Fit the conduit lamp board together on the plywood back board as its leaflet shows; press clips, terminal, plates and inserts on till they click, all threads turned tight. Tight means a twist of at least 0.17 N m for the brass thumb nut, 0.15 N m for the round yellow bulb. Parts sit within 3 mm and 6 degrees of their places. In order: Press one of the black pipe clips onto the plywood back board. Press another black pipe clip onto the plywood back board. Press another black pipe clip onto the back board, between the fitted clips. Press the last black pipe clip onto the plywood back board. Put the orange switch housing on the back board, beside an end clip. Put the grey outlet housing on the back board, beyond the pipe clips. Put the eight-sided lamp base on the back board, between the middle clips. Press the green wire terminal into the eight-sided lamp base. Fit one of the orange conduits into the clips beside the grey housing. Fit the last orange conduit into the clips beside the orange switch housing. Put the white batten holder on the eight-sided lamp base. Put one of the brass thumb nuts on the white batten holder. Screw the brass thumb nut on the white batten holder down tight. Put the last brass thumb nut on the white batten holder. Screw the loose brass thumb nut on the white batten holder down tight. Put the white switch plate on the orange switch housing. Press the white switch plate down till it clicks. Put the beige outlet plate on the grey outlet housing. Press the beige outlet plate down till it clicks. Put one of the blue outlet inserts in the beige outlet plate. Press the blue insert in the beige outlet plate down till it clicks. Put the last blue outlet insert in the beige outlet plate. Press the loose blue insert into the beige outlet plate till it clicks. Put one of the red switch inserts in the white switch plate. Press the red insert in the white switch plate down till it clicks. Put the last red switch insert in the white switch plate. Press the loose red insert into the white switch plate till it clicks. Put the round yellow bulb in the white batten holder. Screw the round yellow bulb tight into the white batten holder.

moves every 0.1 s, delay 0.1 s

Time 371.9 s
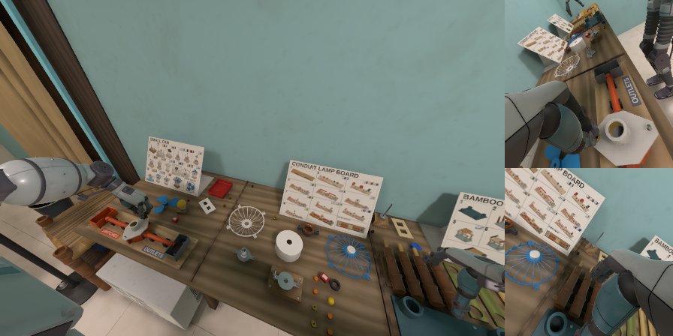C537 R639641301497600493534508594119t521486652i530630654m506630654e663550174 L369665380499600498401499484000t520451654i533440654m509436654e337551288

L500498499502453499500t501498499i501496500
L501502499503466498500t501496499i501496500m500501500
L500508498502485499500i501497500
L501509500501508500500i501496500
L500506501501530500500t501497499i501496500
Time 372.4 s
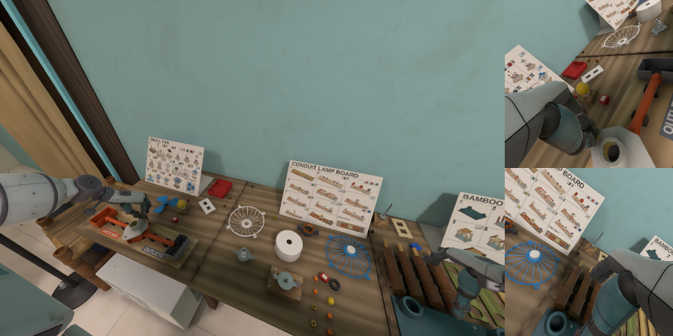C537 R639641301497600493534508594119t521486652i530630654m506630654e663550175 L369666381500600500417499445000t520451654i533440654m509438654e333550277

L500506501500543500500t501495499i501496500
L500506501499551501500t501492498i501497500m500501500
L500506500499557501500t502490497i501498499m500501499
L500506500499559501500t502493498i501497500m500500499
L499507500499559502500m500501500e530505553
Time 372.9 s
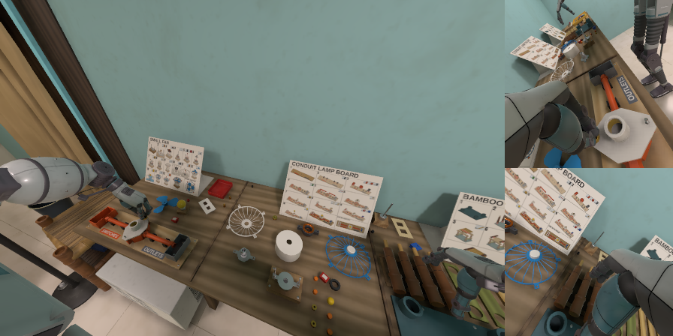C537 R639641301497600493534508594119t521486652i530630654m506630654e663550174 L369665380501600502407501536000t520450653i533439654m509436654e343553300

L498507501499559502500t503482494i498504498m499507497e530502547
L498506501499555502500t503479493i498508498m499509496e525501537
L498502501498535502500
L499498500499509502500i498509497
L499497500500478501500
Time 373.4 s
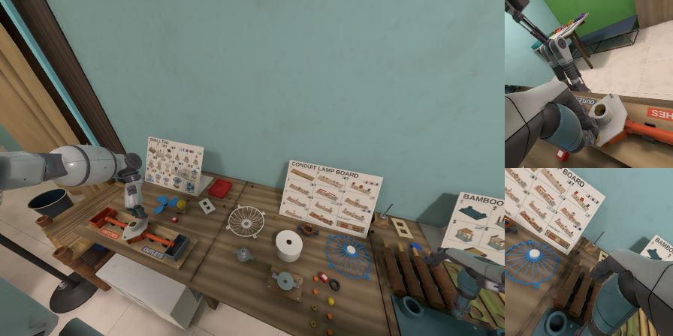C537 R639641300497600492534508594119t521486652i530630654m506630654e663550173 L369665380500600500454500589000t520448653i533439654m509437654e352552313

L499497499500454500500t501501500i500497500m500499500
L498499498500443500500
L499499498501441499500t501498500i500499500
L500499499501442498500t502489496i499504498m499505497
L499499499501443498500
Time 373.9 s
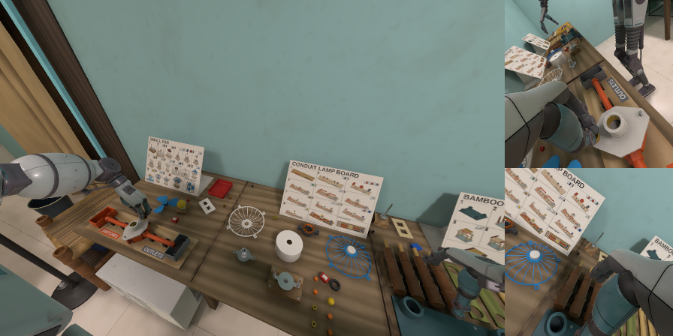C537 R639641301497600493534508594119t521486652i530630654m506630654e663550174 L369664380499600499400499510000t521448653i533436655m509435654e340552294

L500499499502447499500t501490497m499505498e478495446
L500498498502452499500t502487496i499506498m499506498
L501501499502463498500t501493498i499503499m500504499
L500504500503481499500t501500499i500499500m500501500
L500510500502504500500t501501500m500499500
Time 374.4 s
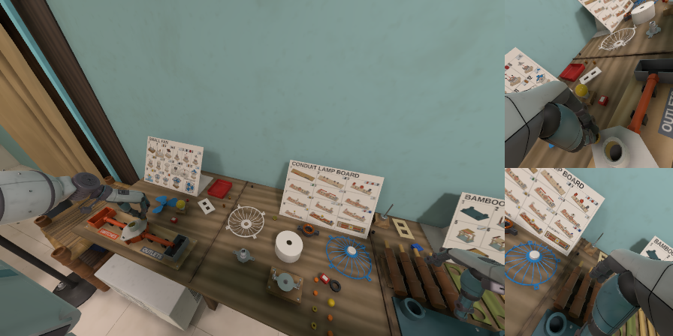C537 R639640300497600493534507594119t521486652i530630654m506630654e663548173 L369664379500600499421499439000t521448653i534436654m509436655e332548274

L501507501501526500500t501499499m500500499
L500507500500540500500t501497499i500500501m500501499
L499507500499550501500t501494498i500503500m500503499
L499507500499556501500t502487496i499506499m499506498e525504557
L499508500499559501500t503480493i498507497m499508496
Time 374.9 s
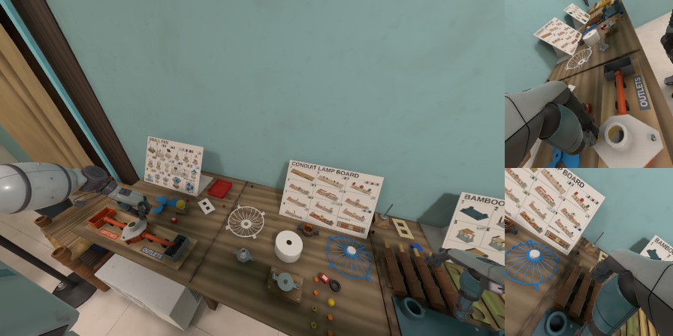C537 R639641300497600493534508594119t521486652i530630654m506630654e663549174 L369665380501600501400501509000t520450653i533440654m509437654e339551293

L498507501499561502500t503479493i498508497m499508496
L499508500498560503500
L499507501499558503500t503480493
L498503500499539502500
L498498500499516501500
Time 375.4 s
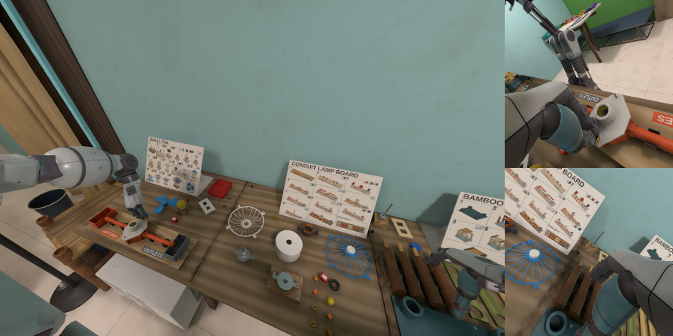C537 R639641300497600492534508594119t521486652i530630654m506630654e662550174 L369665380501600501450500587000t520448653i534439654m508438653e350553312

L498497500
Lt501499499i500497500m501499500
Lt501499500
Lt501496499i499499500
Lt502487496i498505498m499505498
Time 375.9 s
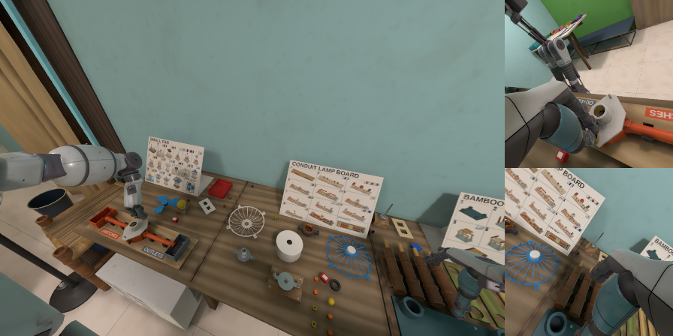C537 R639641300497600493534508594119t521486652i530630654m506630654e663549174 L369664380500600500456500590000t521448653i534436655m509436654e352553313

L500500500t501490496i499505498m499504498
Lt501492497i499504498
L499500500500494500500
L500500499500473500500t501495498i499502499m500502499
L500500499500452500500t500499499i500501500m501500500
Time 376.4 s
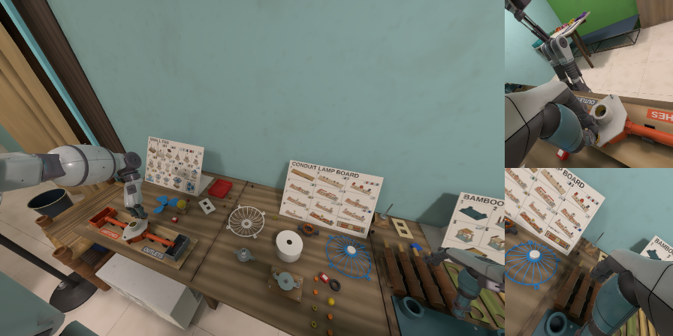C537 R639641300497600493534508594119t521486652i530630654m506630654e663550174 L369664380500600500448500586000t521447653i533436654m508436654e352553313

L499500499500443499500t501499499m501500500
L499500499501442499500t501498499i500501500m500501500
L499500499501442499500m499501500
L500498499502442498500
L500498499502447498500
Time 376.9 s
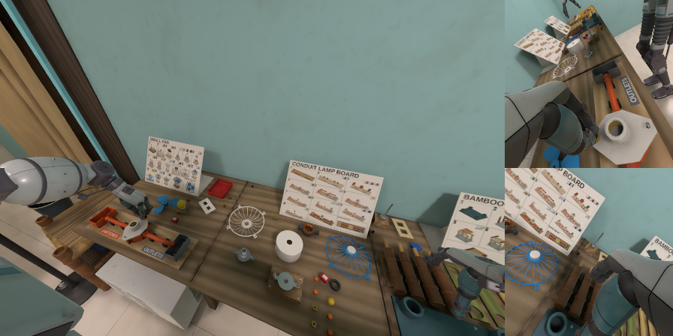C537 R639641300497600493534508594119t521486652i530630654m506630654e663549174 L369665380498600498400498497000t521448653i534436655m508436654e340552294

L500498499502453499500e482494453
L500502500503465499500
L501507500503483499500
L500510499501506499500
L500507500500528500500
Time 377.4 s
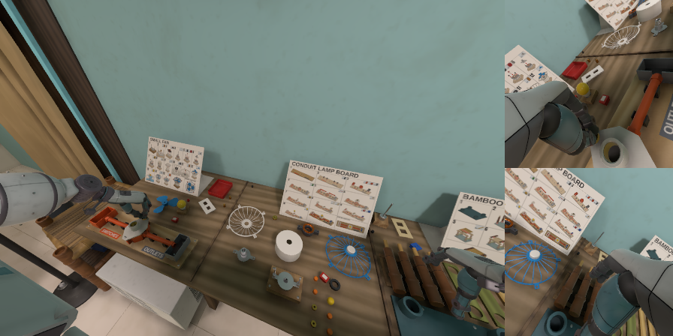C537 R639641301497600493534508594119t521486652i530630654m506630654e663550175 L369665380500600500419500441000t521449653i533437654m508436654e333549276

L500507501500542501500
L499507501500550501500t501491497i500502499m500503498
L499507501499556501500t502484495i499505498m500506497
L499508501499559501500t502480493i498507497m500508496
L500508501499559502500e530506552
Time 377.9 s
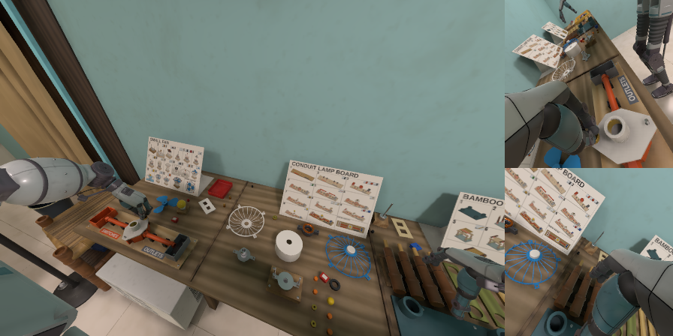C537 R639641301497600493534508594119t521486652i530630654m506630654e663550174 L369665381501600501403501523000t521448653i534437654m509437654e340552295

L500508501499559502500t502484494i498507497m499506497e529504545
L499507501499557502500t502486495i499506498m499505498e525502536
L499503501498537502500t502485495m499505497e515501520
L499498501499511502500
L499497500500481501500t501488496i498505498m500504498
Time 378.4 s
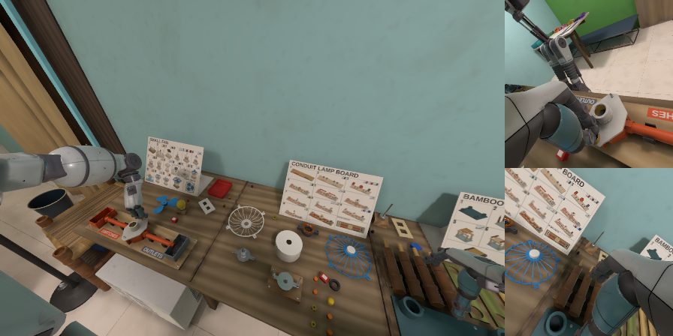C537 R639641300497600492534508594119t521486652i530630654m506630654e663550174 L369665380500600500455500589000t521447653i534437654m508437654e351553313

L499497499500456500500t501490497i498504498m500504498
L499499498500444499500t501491497e478496467
L499499499501441499500t501492497m500503498
L500499500501441499500t501491497m500504498
L500499499501442498500t501490497
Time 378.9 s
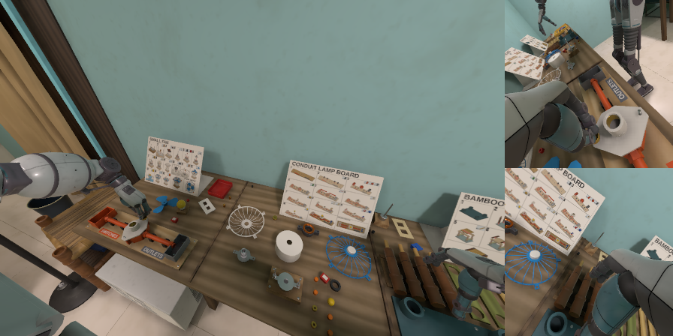C537 R639641300497600493534508594119t521486652i530630654m506630654e663549174 L369664380498600499403498522000t521447653i533436654m509436654e343552300

L500499499502447498500t501489496i499506498m499505498
L499499498502452499500t501492497i499504498m499504498
L500500499503461499500t501497498i500502499m499501499
L501506500503479499500t501501500i500499500m500499500
L501509500502501499500t501499499i500501500m499500500
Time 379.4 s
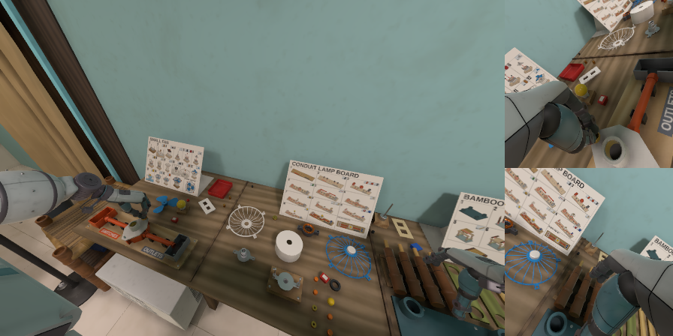C537 R639641300497600493534508594119t521486652i530630654m506630654e663549174 L369665380499600499421499439000t522447652i534436654m509436654e333548275

L501507501500524500500m500501500
L500507500500540500500t501494499i500504500m500503500
L500507500500549500500t501494498i500501499m500502499
L499507500499555501500t501493498i499503499m500502499
L499508500499559502500t501493498m500502499e529506558
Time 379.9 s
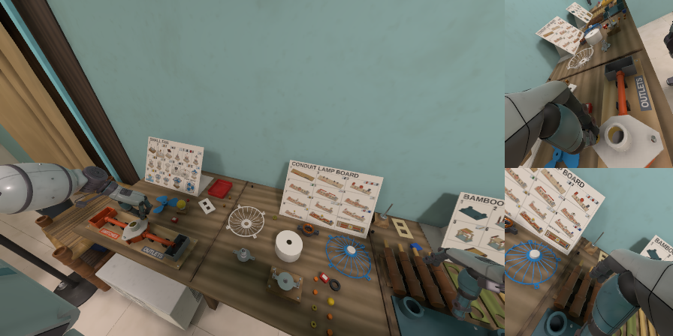C537 R639641300497600493534508594119t521486652i530630654m506630654e663550174 L369665380501600501400501508000t521449653i534438654m508437654e339552293

L500507501499560502500e531505555
L499507501499559502500e530504549
L499508501498558502500e528502540
L499504501499542502500
L499499501
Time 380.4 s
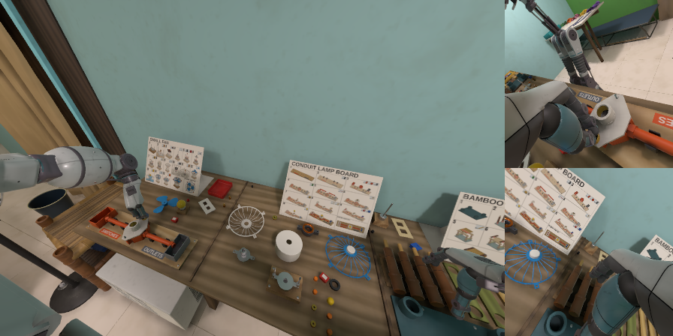C537 R639641300497600492534508594119t521486652i530630654m506630654e663550174 L369665380501600501453500588000t521449653i533438654m509437654e351552313

L499497500499487501500t501496499i500499500m500500499
L499497500500460500500t501496499
L498499499500445500500t501495498i499501499m500501499
L499499498500441499500t501493498i499503499m500503499
L500499498501441499500t501492498i499504499m500504499
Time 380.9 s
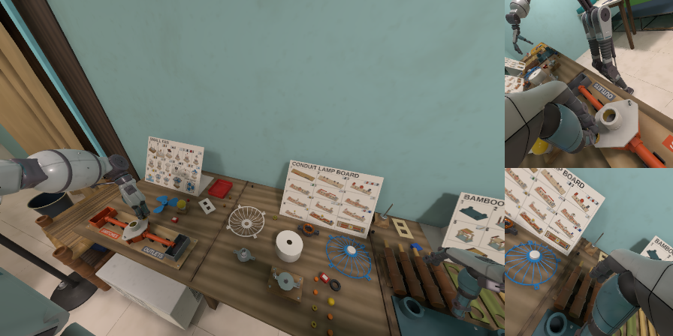C537 R639641300497600493534508594119t521486652i530630654m506630654e663550174 L369665380499600499412499547000t521447653i534436654m509436654e347553306

L499499499502442499500t501490497i499505498m500505498
L499499499502446498500t501494498i499503499m500503499
Re501501500 L500498499502451498500t500496499i499502499m500502499e481496450
L500500499502458499500t500499500i500501500m500501500
L502504500502475499500t500500499i500500499m499500500
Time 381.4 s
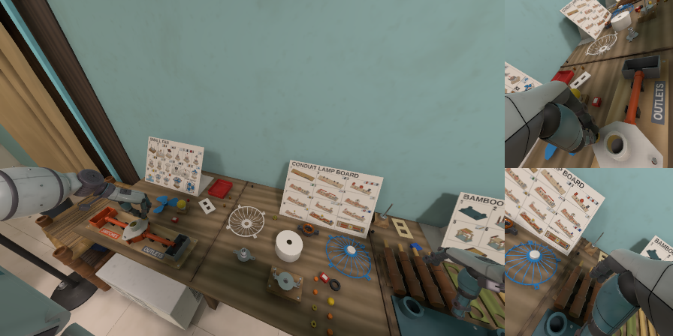C537 R639641300497600493534508594119t521486652i530630654m506630654e663550174 L369665380499600498413498451000t521448653i534436655m509436654e335550280

L501509499502496499500i500500499
L500508500501520500500
L499507500500537500500t501493498i499505500m500503499
L499507501500547500500
L499507501499554501500
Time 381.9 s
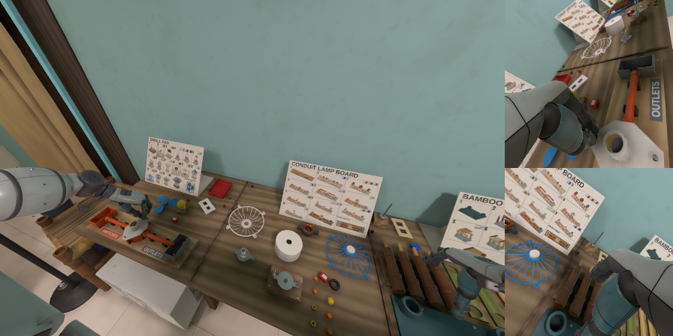C537 R639641301497600493534508594119t521486652i530630654m506630654e663550174 L369665381501600501402501482000t521449653i533439655m508437654e337551287

L499508501499558502500t501495499i500499499m500500499
L500507500499560502500t501496500i500498500e531504557
L499507500499560502500t501497500m500499500
L498506502499559502500
L498503501499546502500t501498499i501496501
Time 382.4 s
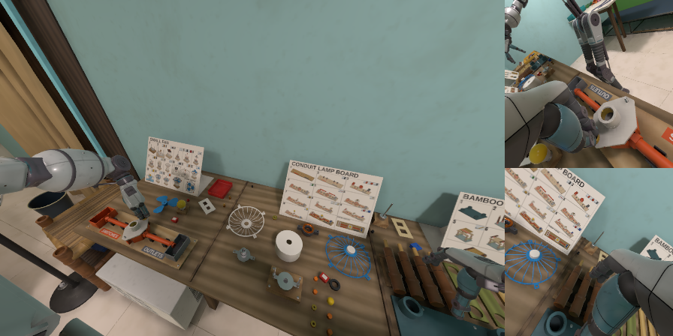C537 R639641301497600493534508594119t521486652i530630654m506630654e663550174 L369666380502600501439500580000t520451654i533440654m508436654e350553312

L499498501499522502500
L499496500499493502500
L499497500500464501500t501496499i501497500
L499499498500447500500t501494499i500498500m500501500
L499499498500442499500i500498500
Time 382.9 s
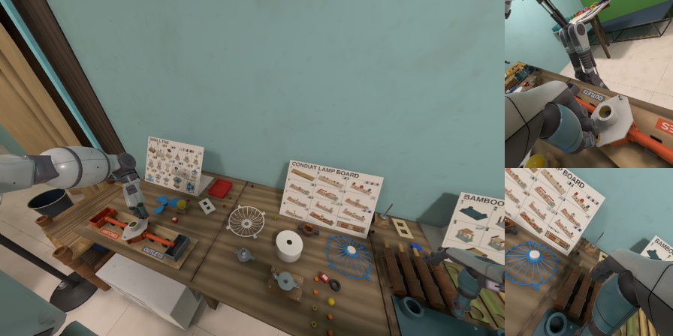C537 R639641300497600493534508594119t521486652i530630654m506630654e663550174 L369665380499600500427499569000t520451654i533439654m508436654e350553310

L499499499501442499500t501497499i501497500m501500500
L499499499502441499500t501498499i501497500
L500499499502444498500i501497500
L500498499502450498500e480493451
L500499499502456499500t501497499
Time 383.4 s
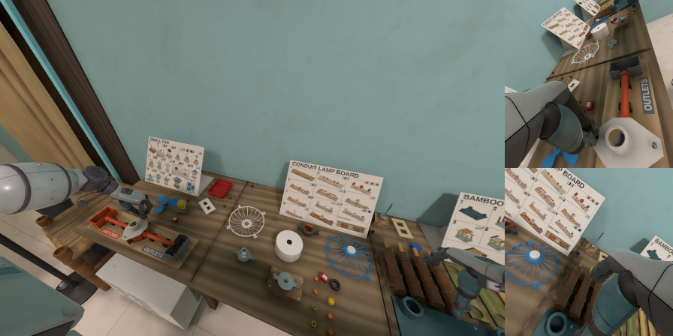C537 R639641300497600493534508594119t521486652i530630654m506630654e663549174 L369665380499600498408498461000t520451654i533439654m509436654e335549281

L501503500503472499500
L501506500503492499500
L500509499501515499500
L500506500500534500500t501495499i501497500
L499506501499546501500t502493498i500498500m499501500
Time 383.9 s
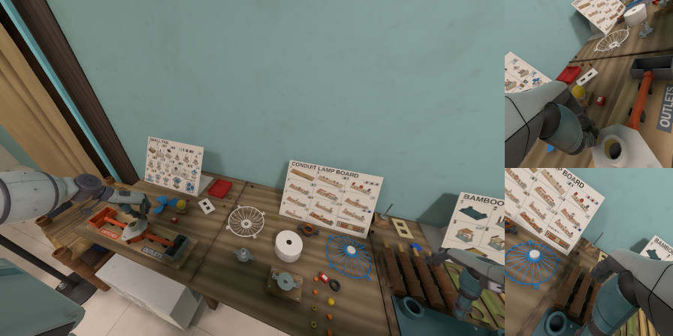C537 R639641300497600493534508594119t521486652i530630654m506630654e663549174 L369665380500600501408500461000t520451654i533440654m509437654e334549281

L499506501499553501500t502491498i500498500
L499506501499557501500t502493498e527507557
L499506501499559501500i501498500e530505556
L499506501499559502500t502495499i501496500m501499500e530505550
L499506500499559503500t502495499i501497500e527505542
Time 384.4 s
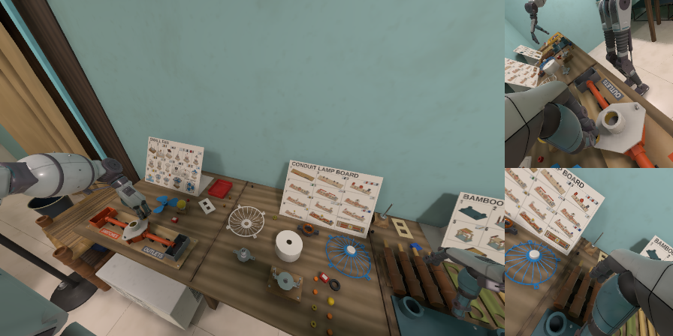C537 R639641300497600492534508594119t521486652i530630654m506630654e663550174 L369666380501600501421500561000t520451654i533440654m509437654e347553307

L499504501499550502500i501497500e521502530
L498499501498528502500t502496499i501496500
L498496501
L499496500500501501500i501497500
Li501497500
